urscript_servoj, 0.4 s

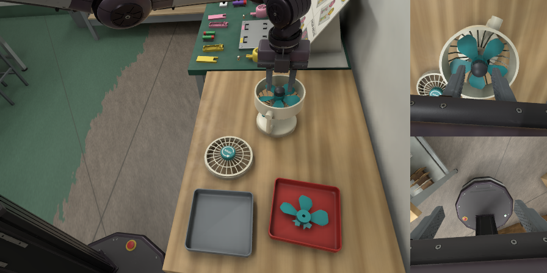R joints 1 -1 -39 94 1 -95 38, 375 21 935, 0 0 -100, 0 -100 0, 110. L joints 9 53 40 33 -71 -58 -55, 295 718 951, 1 0 -100, 91 42 1, 41. Torso joints 931. Base. Camera 518 230 1436, -46 41 -79, 78 61 -14
servoj([0.0210, -0.0162, -0.6805, 1.6351, 0.0135, -1.6609, 0.6673]) # right
rq_move(0) # right
servoj([0.1599, 0.9230, 0.7056, 0.5702, -1.2445, -1.0161, -0.9519]) # left
rq_move(161) # left
set_torso([0.931])
set_base([0.000, 0.000, 0.0000])

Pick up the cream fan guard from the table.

servoj([0.0211, -0.0163, -0.6802, 1.6373, 0.0135, -1.6631, 0.6670]) # right
servoj([0.1670, 0.7985, 0.9865, 0.7220, -1.2957, -1.3025, -0.1531]) # left
set_torso([0.930])
